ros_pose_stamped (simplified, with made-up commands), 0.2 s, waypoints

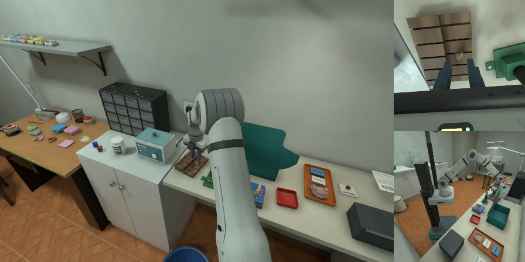R 658 -86 70, 1 0 -100, -79 -61 -1, 26. Base. Camera 8 122 692, 79 -26 -56, -31 -95 0
pose: {position: {x: 0.6581, y: -0.0861, z: 0.0701}, orientation: {x: -0.897, y: 0.442, z: -0.006, w: 0.002}}
gripper: {position: 0.0262}
base: {forward: 0.0000, left: 0.0000, turn_left: 0.000}

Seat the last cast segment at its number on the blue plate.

pose: {position: {x: 0.6583, y: -0.0861, z: 0.0498}, orientation: {x: -0.897, y: 0.442, z: -0.006, w: 0.002}}
